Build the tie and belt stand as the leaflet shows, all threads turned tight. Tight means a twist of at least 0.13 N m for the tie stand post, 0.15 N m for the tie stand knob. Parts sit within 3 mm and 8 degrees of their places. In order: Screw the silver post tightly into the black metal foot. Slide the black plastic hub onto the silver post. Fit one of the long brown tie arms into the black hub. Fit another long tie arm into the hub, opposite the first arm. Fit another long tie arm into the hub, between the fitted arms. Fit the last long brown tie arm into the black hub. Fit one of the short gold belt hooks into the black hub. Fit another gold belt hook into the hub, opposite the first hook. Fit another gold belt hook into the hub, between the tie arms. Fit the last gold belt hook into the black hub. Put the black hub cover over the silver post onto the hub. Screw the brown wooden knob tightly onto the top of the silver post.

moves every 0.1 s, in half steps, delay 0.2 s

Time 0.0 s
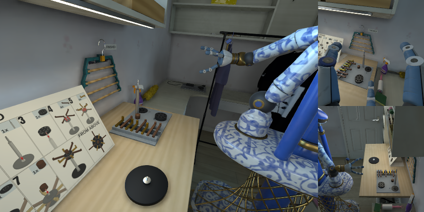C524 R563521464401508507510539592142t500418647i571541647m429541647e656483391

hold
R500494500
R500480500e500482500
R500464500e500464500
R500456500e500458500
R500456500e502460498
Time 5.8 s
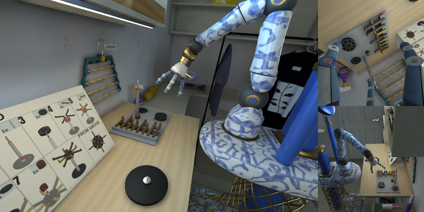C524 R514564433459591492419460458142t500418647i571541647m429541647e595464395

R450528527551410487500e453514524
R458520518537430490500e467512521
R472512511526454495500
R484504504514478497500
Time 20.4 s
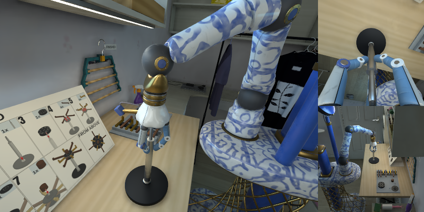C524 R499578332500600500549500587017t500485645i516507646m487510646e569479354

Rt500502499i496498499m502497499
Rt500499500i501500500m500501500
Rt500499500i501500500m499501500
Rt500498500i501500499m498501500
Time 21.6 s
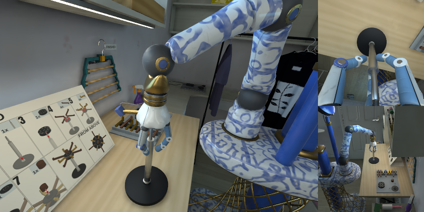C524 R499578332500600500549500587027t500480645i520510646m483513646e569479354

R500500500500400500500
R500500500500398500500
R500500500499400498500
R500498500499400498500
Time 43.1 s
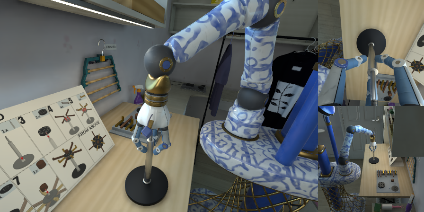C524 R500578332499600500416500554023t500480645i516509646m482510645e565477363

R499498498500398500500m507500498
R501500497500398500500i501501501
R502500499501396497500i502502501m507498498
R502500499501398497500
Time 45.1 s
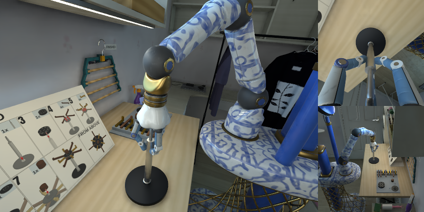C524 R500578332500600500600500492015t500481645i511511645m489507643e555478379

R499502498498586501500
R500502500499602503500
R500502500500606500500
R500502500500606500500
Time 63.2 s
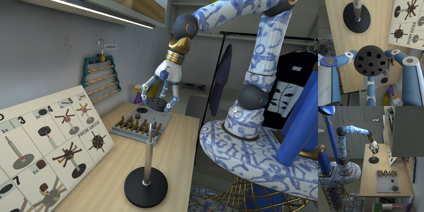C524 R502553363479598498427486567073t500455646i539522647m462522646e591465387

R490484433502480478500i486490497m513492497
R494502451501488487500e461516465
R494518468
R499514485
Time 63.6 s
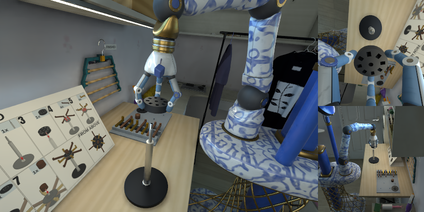C524 R500548346499600500415499553073t500455646i539522647m463522646e576469378

hold
hold
hold
hold
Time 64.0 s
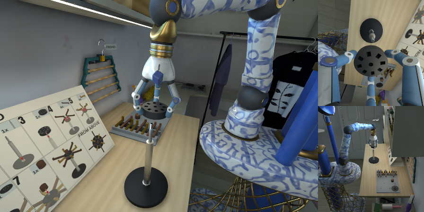C524 R500550343499600500415499552073t500455646i539522647m463522646e574470375

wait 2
R498500484
R495500470
R494500462
R495502459
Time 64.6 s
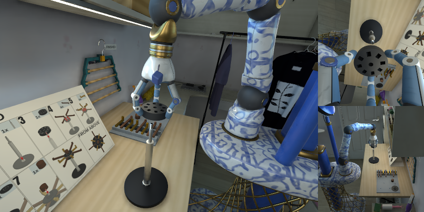C524 R500550340499600500415499553073t500455646i539522647m463522646e573470375

R497502463
R496504472500500500500
R497508486
R501512497
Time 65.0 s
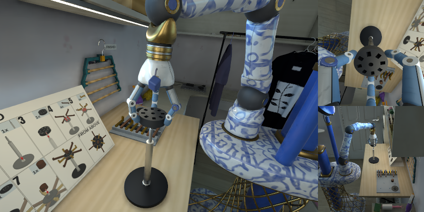C524 R499551332500600500415499552073t500455646i539522647m463522646e570472371

R500514500
R500512500
hold
R501500502
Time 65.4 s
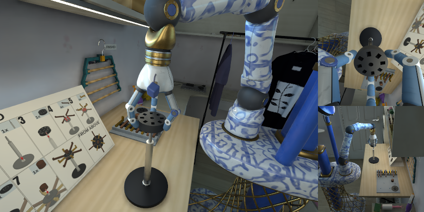C524 R498554331500600500415499552073t500455646i539522647m463522646e569473370

hold
R500500500
R500502500
R500514500
R500528500
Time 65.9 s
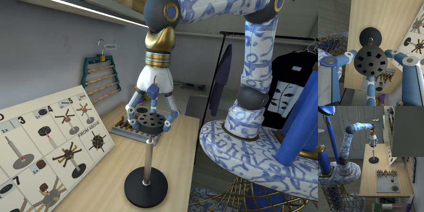C524 R498554331500600500415499552073t500455646i539522647m463522646e569473370

R500536500
R500538500
R500536500
R500528500
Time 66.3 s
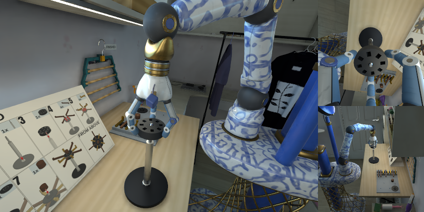C524 R498560331500600500415500553073t500455646i539522647m463522646e567474369

R500520500
R500514500
R500508500
hold
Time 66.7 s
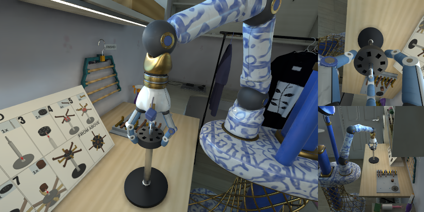C524 R498567331500600500415500553073t500455646i539522647m462522646e566475368

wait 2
Rt500506499i493496499m506496499
Rt500499500i499500500m500500501
Ri501500500m499501500
Rt500499500i502500500m499501500
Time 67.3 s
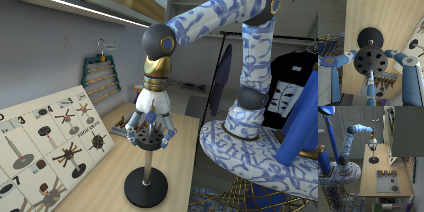C524 R498568331500600500415499553073t500455646i539522647m462522646e566475368

Rt500498500i502501500m499501499
Rt500497500i502501500m498501500
Rt500493500i505503500m494504500
Rt500495500i505503500
hold
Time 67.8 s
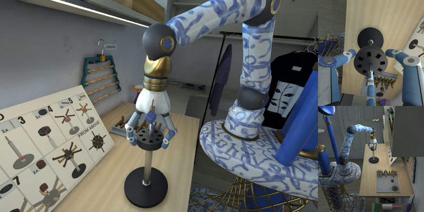C524 R498568331500600500415499553080t500451647i542523647m459523647e566475368

hold
hold
Ri500501500
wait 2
R500488500
R500468500
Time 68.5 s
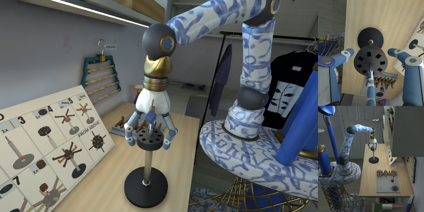C524 R498568331500600500415499553090t500447646i546526647m455526647e566475368

R500454506
R496448517500498504500
R487458535496494512500t500506500i495497500m505497500
R479480559493492520500t500511500i490495500m509494500
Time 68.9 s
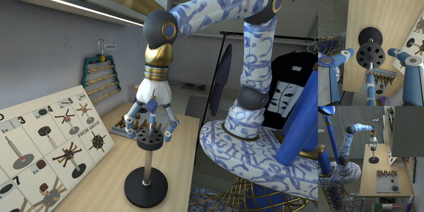C524 R498560332499600500415499552090t500447646i546526647m455526647e567474369

R470506584492492524500t500512500i490494500m510494500
R463524599492490531500t500512500i490494500m510494500
R458536605495488532500t500512500i489494500m511494500
R459544607498488529500t500512500i489494500m511494500
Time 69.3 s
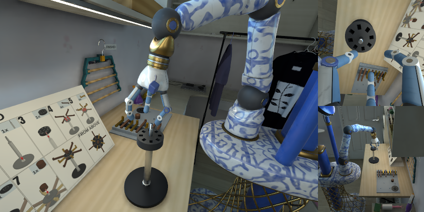C524 R492558347483598494413488547069t500458647i537521647m463521647e574469377

R457552602502492523500t500512500i489494500m511494500
R456560600508494516500t500512500i489493500m511494500
R455562598512496508500t500503500i496498499m504498499
R455566596513498500500t500506498i491495497m509495497
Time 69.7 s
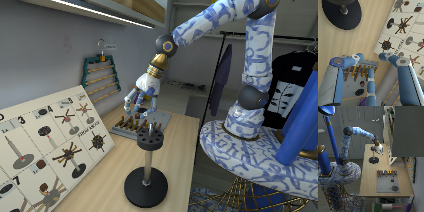C524 R482568370465593491414471541040t500473647i524514647m476514647e575468384

R452564595512496491500t500503500i497498500m503498500
R449558598511496483500t500504499i495497499m504497499
R450552600507496472500t500500501i501500501m499500501
R451548597503494463500t500502499i498499499m502499499
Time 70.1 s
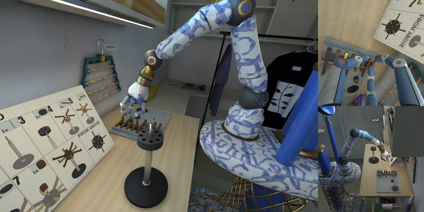C524 R471582391468595498411470535024t500480646i517510646m483510646e561474387

R457546584503496463500t500505498i493496497m507496497
R465544566501496470500t500500501i501501501m499501501
R477542541502498482500
R490542519502500493500
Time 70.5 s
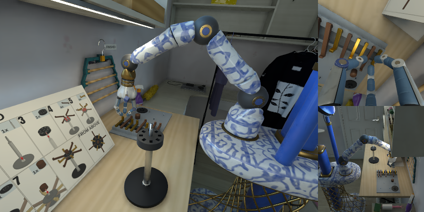C524 R462593411494600500405494531016t500483645i513508644m486508644e539491396

R497532503t500499500
R500514500i501500500
hold
R500498500500500500500
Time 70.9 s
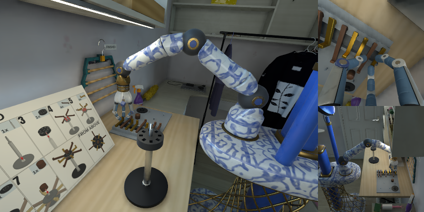C524 R460601415500600500405500531024t500480647i517510647m482510647e531502399

hold
hold
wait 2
R503512501
R503526503
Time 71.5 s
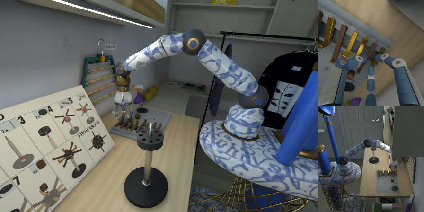C524 R460601415500600500405500531024t500480646i518510647m482510647e531502399

R501532504
R501530502
R500528500
R500524500
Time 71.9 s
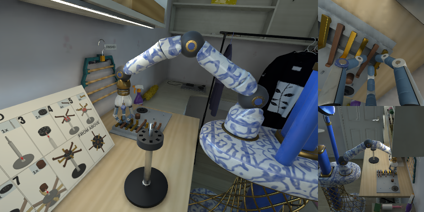C524 R460607416500600500405500531024t500480646i518510647m482510647e530504399

R500514500
hold
R502504499
Rt500502500i499499501m501499500
Rt500505500i498498501m503497500
